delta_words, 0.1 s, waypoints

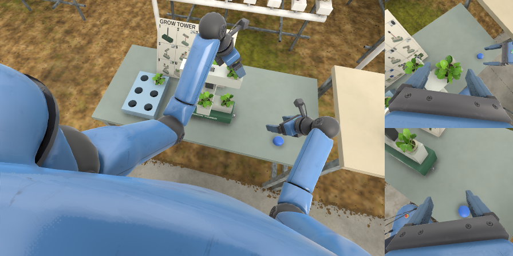R 372 731 379, -26 83 50, 89 0 47, 80. L 159 532 523, 47 85 23, 44 0 -90, 86. Base. Camera 891, 0 90 44, 100 0 0

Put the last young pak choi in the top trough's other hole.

R down 1 ccw 1 L left 20 up 20 away 10 tipnear 1 tipleft 1 B500500500
